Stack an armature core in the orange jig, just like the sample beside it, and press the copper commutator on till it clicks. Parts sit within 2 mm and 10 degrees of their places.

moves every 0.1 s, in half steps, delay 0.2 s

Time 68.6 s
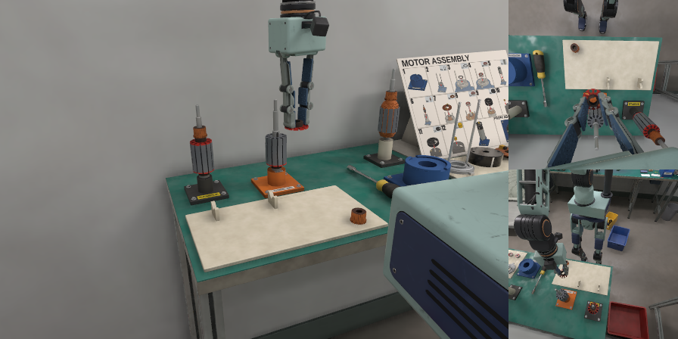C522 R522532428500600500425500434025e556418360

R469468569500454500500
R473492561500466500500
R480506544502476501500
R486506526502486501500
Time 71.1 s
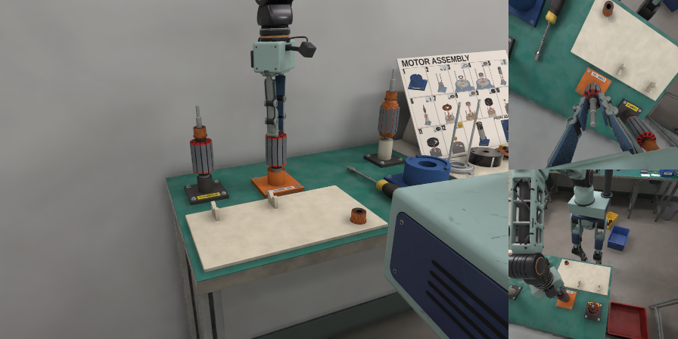C522 R514548446500600500457500410025e552439377

hold
hold
hold
hold
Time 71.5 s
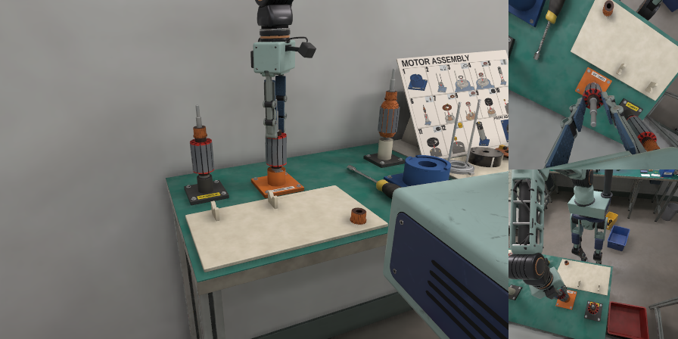C522 R514548446500600500457500410039e552439377

R518492492
R537484482500500500505
R555482466
R561490451
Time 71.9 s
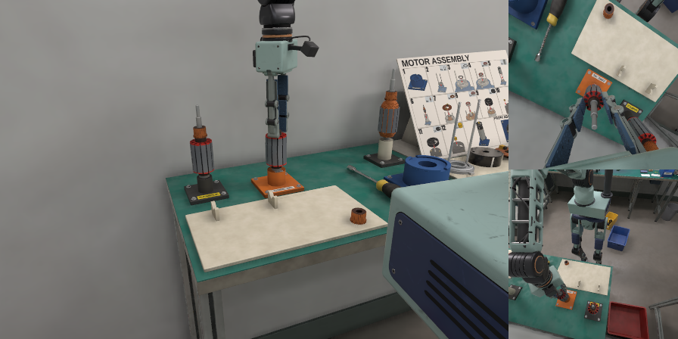C522 R518547444500600500457500410039e554436375

R560512437
R554534427
R549546424
R549548424
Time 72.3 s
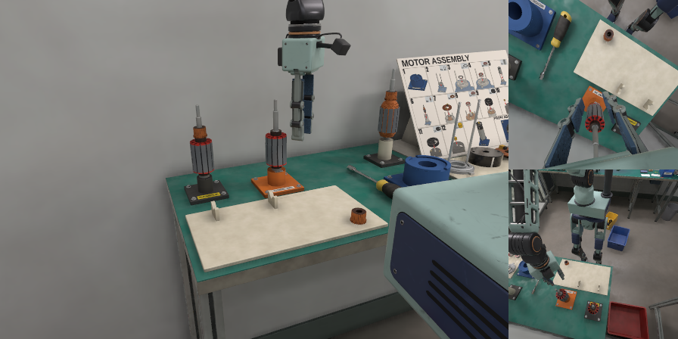C522 R530549431499600500457500410044e562425368

R549546424
R549546424
R548546426
R546544429
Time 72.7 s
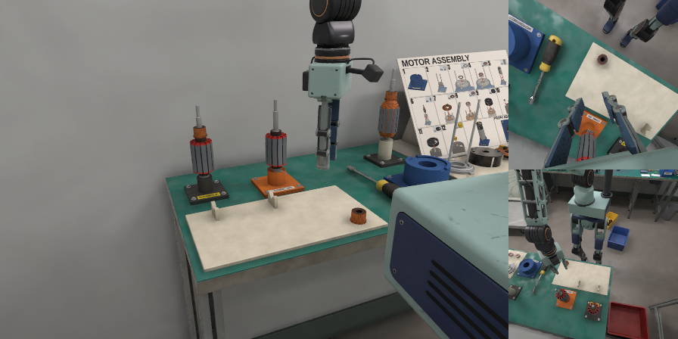C522 R541559415499600500457500410044e565421364

R538536439
R529526452
R518518471
R511510483
